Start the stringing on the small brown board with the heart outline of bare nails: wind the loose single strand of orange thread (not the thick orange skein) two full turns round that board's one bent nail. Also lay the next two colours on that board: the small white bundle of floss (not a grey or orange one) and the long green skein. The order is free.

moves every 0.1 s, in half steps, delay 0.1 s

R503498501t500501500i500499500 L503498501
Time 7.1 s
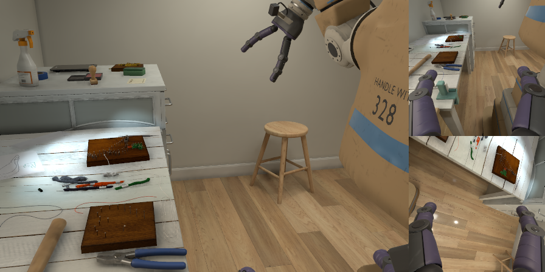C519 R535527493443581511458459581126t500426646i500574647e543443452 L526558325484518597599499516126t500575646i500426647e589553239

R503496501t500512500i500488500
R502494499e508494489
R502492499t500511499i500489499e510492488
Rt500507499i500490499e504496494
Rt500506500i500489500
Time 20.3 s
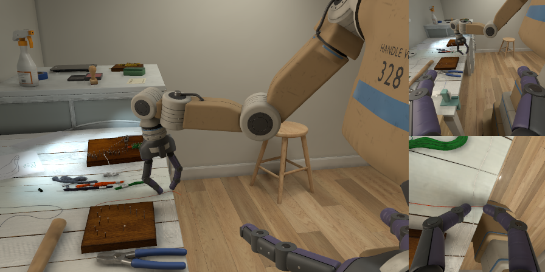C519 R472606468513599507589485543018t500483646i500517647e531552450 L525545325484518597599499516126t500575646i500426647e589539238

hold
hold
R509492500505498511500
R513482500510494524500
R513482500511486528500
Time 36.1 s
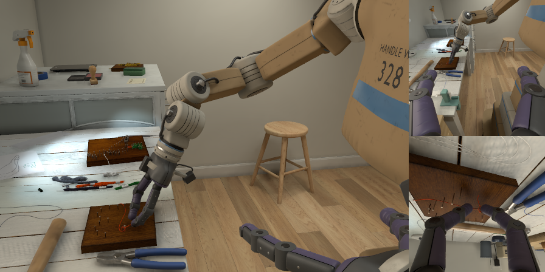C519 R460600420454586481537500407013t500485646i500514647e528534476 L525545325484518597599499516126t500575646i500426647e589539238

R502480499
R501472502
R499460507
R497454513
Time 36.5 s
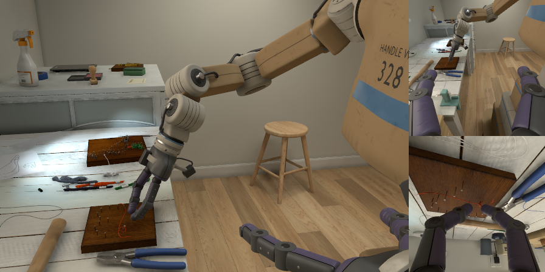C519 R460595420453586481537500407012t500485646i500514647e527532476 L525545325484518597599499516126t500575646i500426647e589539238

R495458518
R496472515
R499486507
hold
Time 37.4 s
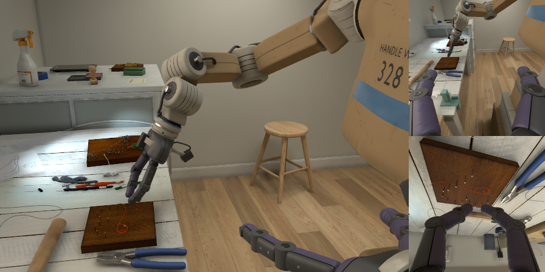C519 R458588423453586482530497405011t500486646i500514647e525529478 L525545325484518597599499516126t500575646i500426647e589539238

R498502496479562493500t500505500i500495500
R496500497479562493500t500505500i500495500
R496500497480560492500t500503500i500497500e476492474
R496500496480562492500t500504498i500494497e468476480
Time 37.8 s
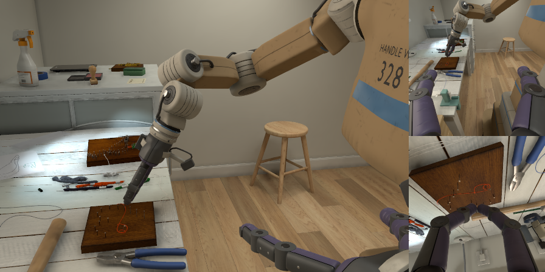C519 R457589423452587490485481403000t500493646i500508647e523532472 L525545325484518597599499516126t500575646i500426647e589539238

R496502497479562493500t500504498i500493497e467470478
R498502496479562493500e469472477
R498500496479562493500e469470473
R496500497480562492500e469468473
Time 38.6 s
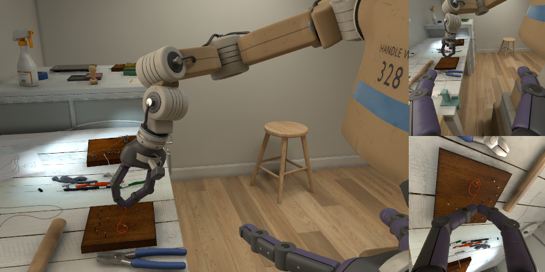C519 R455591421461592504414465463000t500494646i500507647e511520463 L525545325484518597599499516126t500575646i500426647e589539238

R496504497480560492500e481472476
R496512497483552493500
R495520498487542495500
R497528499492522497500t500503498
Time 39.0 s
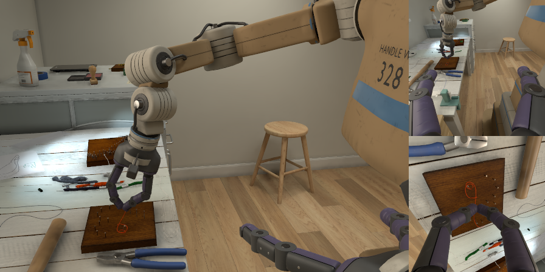C519 R454593421468595506406468507000t500493646i500507647e507515458 L525545325484518597599499516126t500575646i500426647e589539238

R500532500i500496498
R503520501
Rt500502499
hold
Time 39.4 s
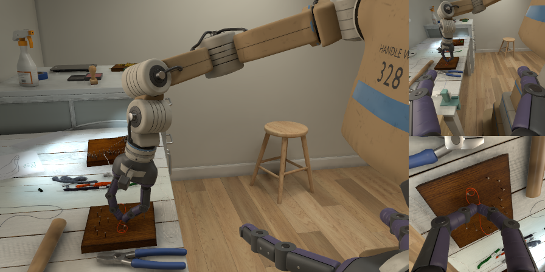C519 R454599421471595506406470517000t500493646i500507646e508518456 L525545325484518597599499516126t500575646i500426647e589539238

hold
R503500501
R504504503
R504504503
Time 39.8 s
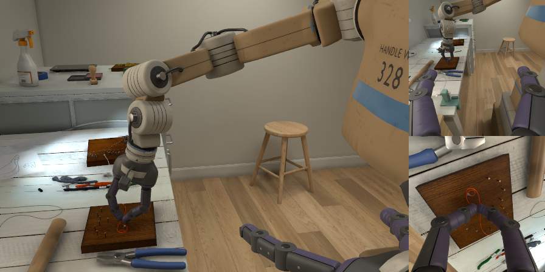C519 R454600421470595506406470517000t500493646i500506646e508518456 L525545325484518597599499516126t500575646i500426647e589539238

R504504503
R503504501
R503504501
R503504501
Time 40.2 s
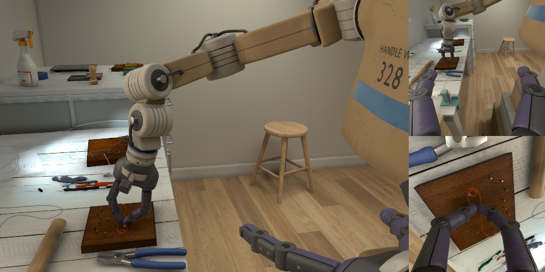C519 R454601421470595506406470517000t500493646i500506646e508519456 L525545325484518597599499516126t500575646i500426647e589539238

R501504502
R503498501
R503496501
Rt500503499i500495498
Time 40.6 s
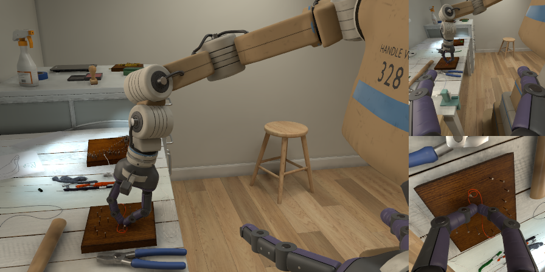C519 R454602421470595506406470517000t500493645i500507646e508520456 L525545325484518597599499516126t500575646i500426647e589539238

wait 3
R501498502t500504499i500494498
R499500503499492503500
R498500505499480503500
R496500506500474500500
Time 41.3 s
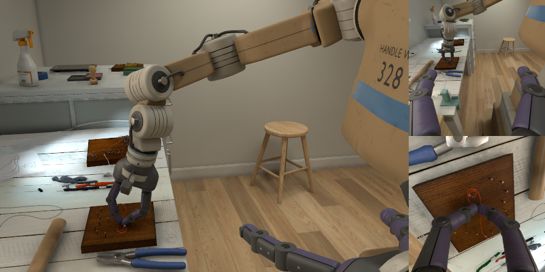C519 R453602421469595504406469513000t500494646i500507647e508520457 L525545325484518597599499516126t500575646i500426647e589539238

R496500506500472500500
R495500507500470500500
R494500505500468500500
R494500505500470500500
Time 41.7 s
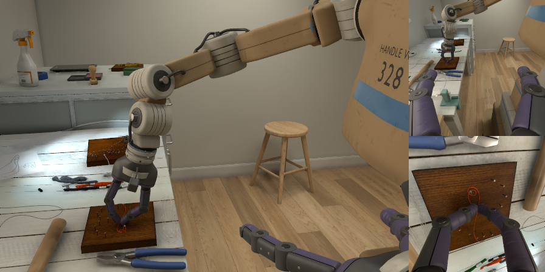C519 R452602422469595497405469493000t500494646i500507647e509519460 L525545325484518597599499516126t500575646i500426647e589539238

R494500505500472500500
R497500504500480500500
hold
hold
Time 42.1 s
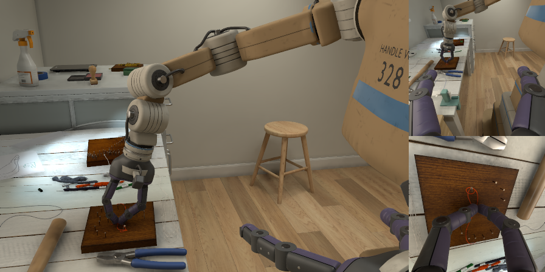C519 R451602422470595492408469477000t500495646i500507647e510518462 L525545325484518597599499516126t500575646i500426647e589539238

R498492501500496500500
R496484500501492497500
R492486497502480495500
R489492496503470492500
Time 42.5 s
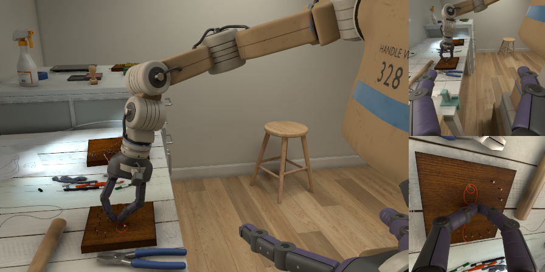C519 R450600422472595491409470472000t500494646i500507647e509517462 L525545325484518597599499516126t500575646i500426647e589539238

R488494495505466491500
R488496495505468491500
R494496496502480495500
R500496500
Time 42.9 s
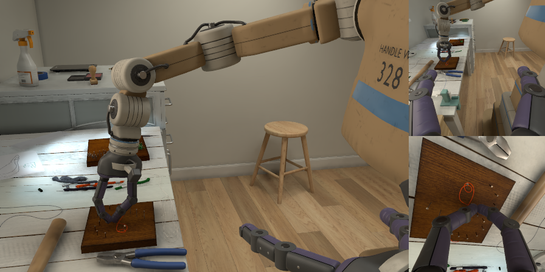C519 R447600421480597488416477451000t500494646i500507647e506514455 L525545325484518597599499516126t500575646i500426647e589539238

hold
hold
R507494501500522500500
R511492499501544502500t500501499i500497498
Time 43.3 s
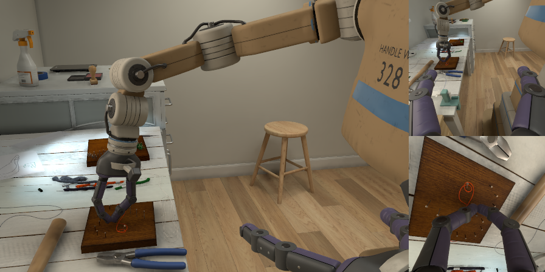C519 R447600421481597488415477452000t500494646i500507647e505513454 L525545325484518597599499516126t500575646i500426647e589539238

R513494498501552502500t500497499i500501499
R515496499500554500500t500495500i500504500
R514496497500554500500e499502489
R514496497501554502500
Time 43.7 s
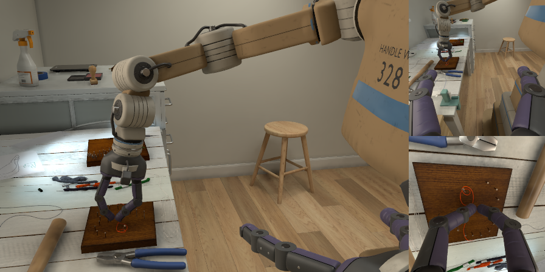C519 R449599421477597497404477487002t500490646i500509646e506515454 L525545325484518597599499516126t500575646i500426647e589539238

R513496500501552502500i500501500
R513498500500554500500
R513500498500554500500
R513500498501552502500
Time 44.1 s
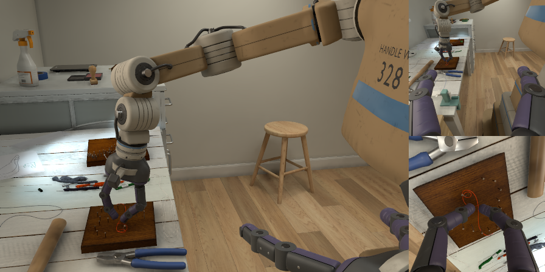C519 R452599421477597507406477526005t500489646i500510646e506517451 L525545325484518597599499516126t500575646i500426647e589539238

R513500498501552502500
R512500501500550500500
R509500500500532500500
hold
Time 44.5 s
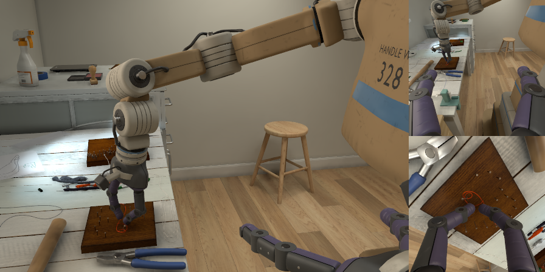C519 R454600421481597514422476558005t500489646i500510646e505518445 L525545325484518597599499516126t500575646i500426647e589539238

R504498503500502500500
hold
hold
R501500502
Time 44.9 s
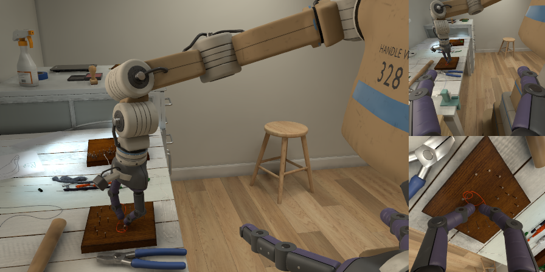C519 R454600421481597515423476559005t500489646i500510646e505518444 L525545325484518597599499516126t500575646i500426647e589539238

R501504502
R503504501
R503502501
R503502501
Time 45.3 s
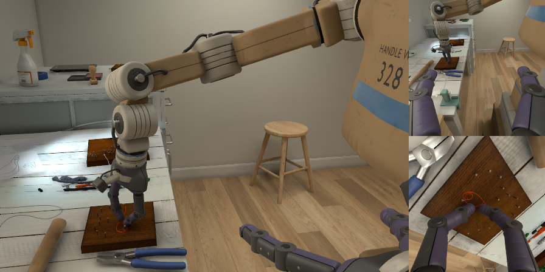C519 R454601421481597515423476559005t500489646i500510646e505519444 L525545325484518597599499516126t500575646i500426647e589539238

R503504501
R503504501
R503496501
Rt500499501
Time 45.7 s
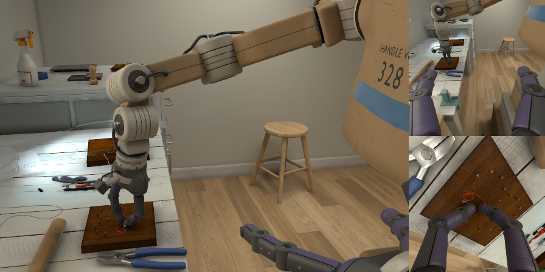C519 R454602420481597515423476559004t500490645i500510646e505519444 L525545325484518597599499516126t500575646i500426647e589539238

hold
hold
hold
hold
R502500504501486502500
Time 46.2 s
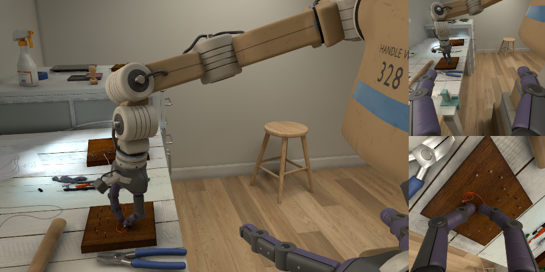C519 R454601421481597515423476559004t500489646i500510646e505519444 L525545325484518597599499516126t500575646i500426647e589539238

R500500504501472502500
R499500507500466500500
R498500505498464501500
R498500505500462500500
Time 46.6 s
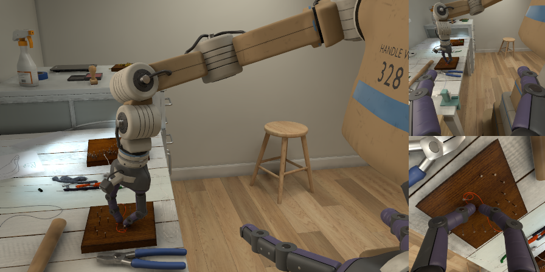C519 R453602421478597511413475543004t500490646i500510646e506519447 L525545325484518597599499516126t500575646i500426647e589539238

R498500505500462500500
R498500505500462500500
R498500505500462500500
R496500506499462498500
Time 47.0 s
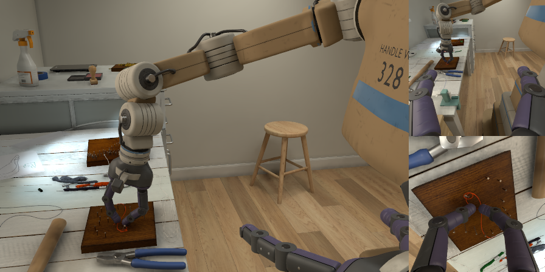C519 R453602421476597505405475517003t500490646i500510646e507519452 L525545325484518597599499516126t500575646i500426647e589539238

R496500504499462498500
R496500504500462500500
R496500502500462500500
R496500502499464498500t500498501
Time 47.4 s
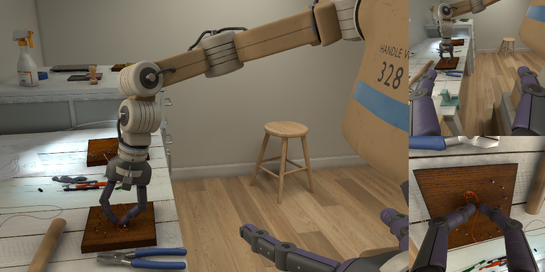C519 R451602421476597498403476490003t500490646i500510646e507518455 L525545325484518597599499516126t500575646i500426647e589539238

R496500502499466498500
R497500504500478500500
hold
R502500504500498500500t500498501
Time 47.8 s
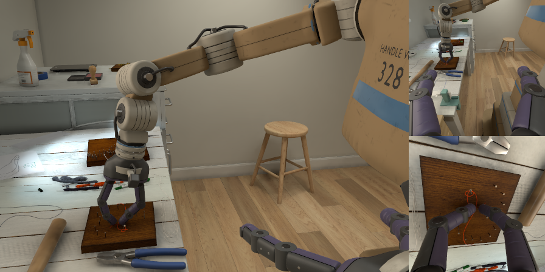C519 R451602421478597493407477471004t500490646i500510646e507517456 L525545325484518597599499516126t500575646i500426647e589539238

hold
hold
Rt500497501
R501500502e501510493
Re507526492
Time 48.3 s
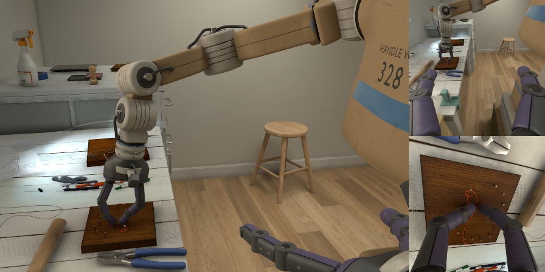C519 R450602421478597493407477471004t500490646i500510646e507517456 L525545325484518597599499516126t500575646i500426647e589539238

R503500501e512538492
Rt500498501e513538489
Re512538488
Re513536485
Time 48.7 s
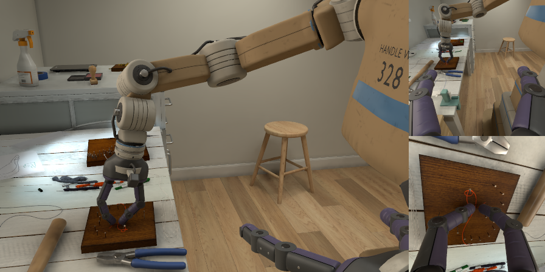C519 R450601421478597493407477471005t500489646i500510646e509523455 L525545325484518597599499516126t500575646i500426647e589539238

Re512534483
Rt500499501e514534482
Re514534480
Re514534480
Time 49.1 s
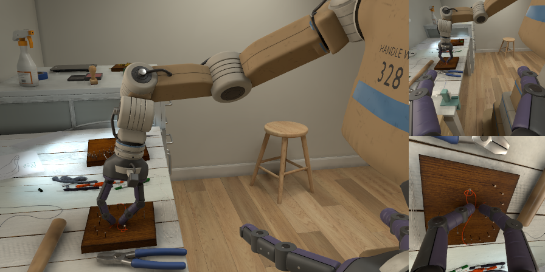C519 R450601421478597493407477471004t500489646i500510646e512530452 L525545325484518597599499516126t500575646i500426647e589539238

Re515534477
Re516534474
Re518532473
Re520532472
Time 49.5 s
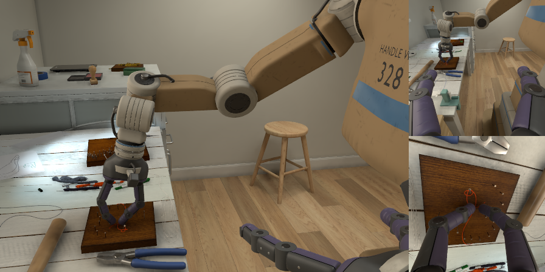C519 R450601421478597493407477471004t500489646i500510646e515537448 L525545325484518597599499516126t500575646i500426647e589539238

Re519532471
Re521532470
Re523530469
Re525528470
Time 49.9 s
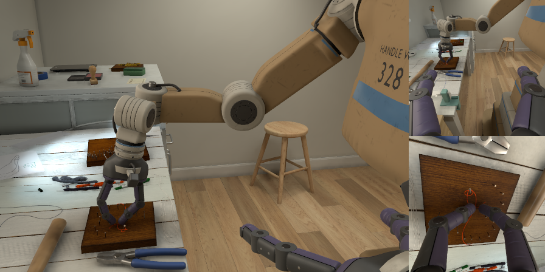C519 R450601421479597493407477471004t500490646i500510646e519543441 L525545325484518597599499516126t500575646i500426647e589539238

Re526528472
Re524524477
R503500501503500496500t500498500
R500502500505500488500
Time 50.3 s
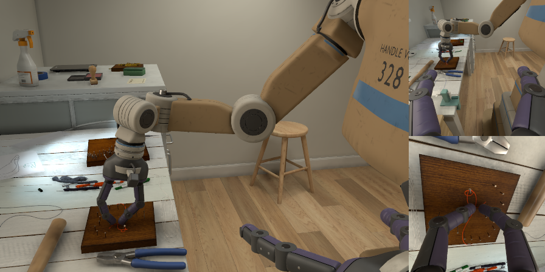C519 R450602421479598493407478471004t500490646i500510646e524549435 L525545325484518597599499516126t500575646i500426647e589539238

R497502499506500481500
R497502499506500481500
R497502499506500481500t500498501
R497502499506500481500t500499500i500498499
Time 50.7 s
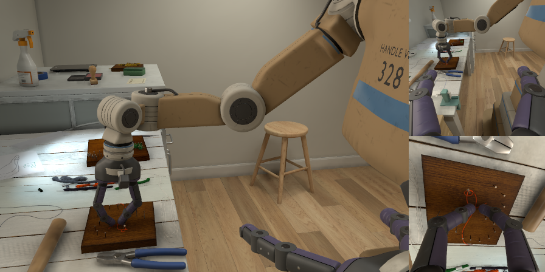C519 R450602421492600498405491470004t500489645i500510646e518543434 L525545325484518597599499516126t500575646i500426647e589539238

R499502498505500479500t500502499i500495498
R499500498505500479500
R501498502506500486500
hold
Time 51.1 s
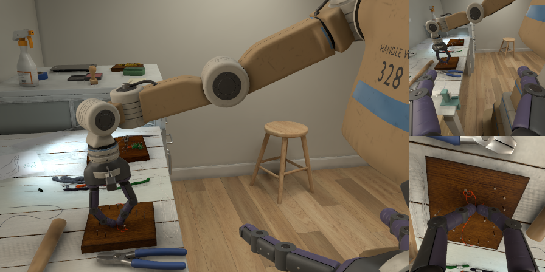C519 R449603421507600502405508470000t500491645i500506645e508529433 L525545325484518597599499516126t500575646i500426647e589539238

hold
hold
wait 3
R505496502
hold
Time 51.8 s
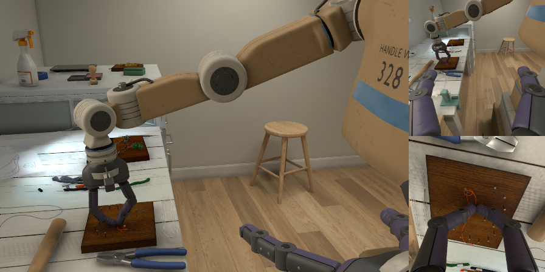C519 R449603421508600503405509470000t500491645i500506645e507526432 L525545325484518597599499516126t500575646i500426647e589539238

hold
R507496501495502509500
R510496502491502518500
R512498505491500522500
R511496504493500521500
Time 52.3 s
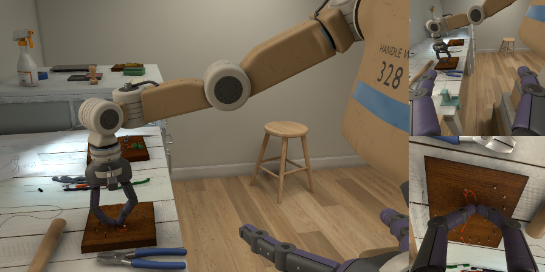C519 R449602421501600500404501471000t500491645i500506645e511533434 L525545325484517597599499516126t500575646i500426647e589539238

R510496502493500521500
R508498503492500520500
R505498502495500512500t500499502i500504502
Rt500498502
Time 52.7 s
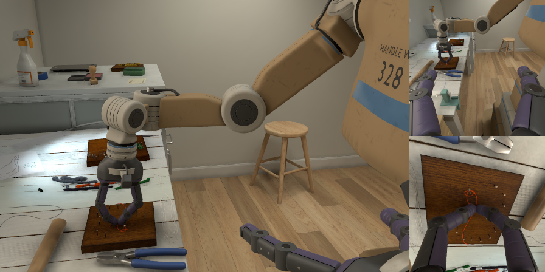C519 R450602421485599495406485471000t500491645i500506645e519544436 L525545325484518597599499516126t500575646i500426647e589539238

hold
R503500501500500500500
Rt500497501
hold
R503498501
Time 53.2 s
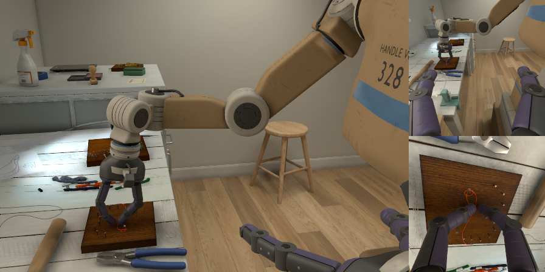C519 R450602421483598494406482471003t500490646i500510647e520545436 L525545325484518597599499516126t500575646i500426647e589539238

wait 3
Rt500497501
hold
R501500502t500497502
R501502502501500502500
hold
hold
